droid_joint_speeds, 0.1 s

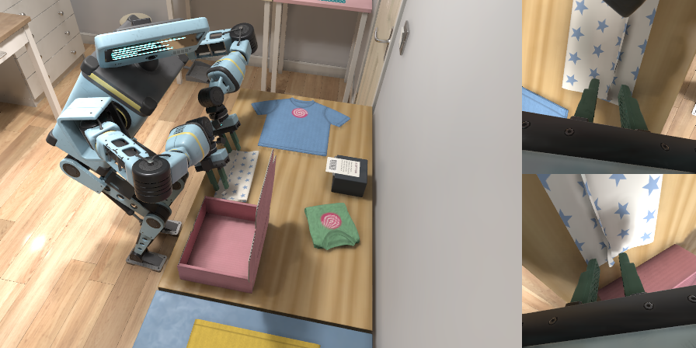R joints 138 41 -106 134 -114 100 3, 462 -219 813, 43 -34 -84, 90 7 43, 28. L joints 140 16 -104 123 -115 71 24, 454 -23 814, 44 -22 -87, -89 -5 -44, 27. Torso joints 265. Base. Camera 755 -1097 1813, -12 69 -71, 98 21 4

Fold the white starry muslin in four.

[0.14, 0.03, 0.21, 0.04, 0.50, 0.11, -0.13, 0.75, 0.11, 0.05, 0.21, 0.02, 0.49, 0.03, -0.11, 0.75, -0.001, 0.000, 0.000, 0.00]
